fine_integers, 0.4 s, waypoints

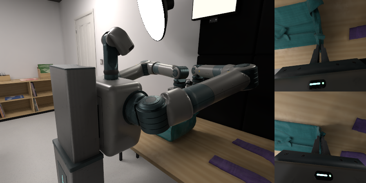R 637 -93 165, -1 1 -100, 0 -100 -1, 7. L 436 -97 165, 0 1 -100, 0 -100 -1, 7. Base. Camera -295 -591 512, 63 74 -22, 76 -65 0
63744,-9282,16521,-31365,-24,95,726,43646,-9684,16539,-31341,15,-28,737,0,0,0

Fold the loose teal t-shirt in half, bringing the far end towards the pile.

63744,-9037,16544,-31399,-24,91,452,43684,-9426,16538,-31376,35,-21,402,-8,9410,11
